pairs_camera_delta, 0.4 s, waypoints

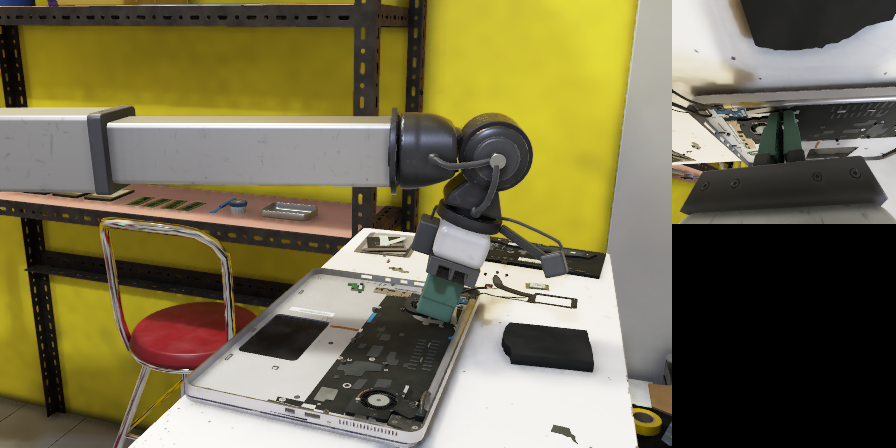R 113 91 746, -27 90 33, -20 28 -94, 5. Camera 324, 1 -96 -28

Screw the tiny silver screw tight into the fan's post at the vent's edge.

position x=+7 y=-3 z=+9 rotation rx=-0.2 ry=+53.3 rz=+15.8 grip=+1
